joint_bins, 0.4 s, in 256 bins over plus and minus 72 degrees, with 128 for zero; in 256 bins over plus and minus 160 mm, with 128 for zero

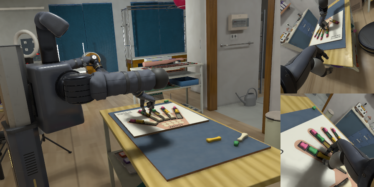R joints 89 16 -101 97 50 -82 98, 565 -2 44, 1 0 -100, 99 -17 1, 9, tips 15 29 124, 16 61 125, 7 45 63, -10 42 56, -22 42 51. L joints 97 70 -91 76 125 -83 -70, 520 410 162, 0 0 -100, -24 97 0, 20, tips 15 -23 125, 15 -71 126, 7 -44 74, -10 -41 66, -21 -39 60. Torso joints 551. Base. Camera -249 -1002 463, 59 77 -23, 78 -62 -8

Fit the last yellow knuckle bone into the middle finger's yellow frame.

134 130 130 131 134 124 128 50 128 124 128 128 134 128 127 127 136 128 127 134 128 127 131 130 128 128 128 128 127 129 52 128 128 128 128 128 128 128 128 128 128 128 128 128 128 128 123 128 128 128
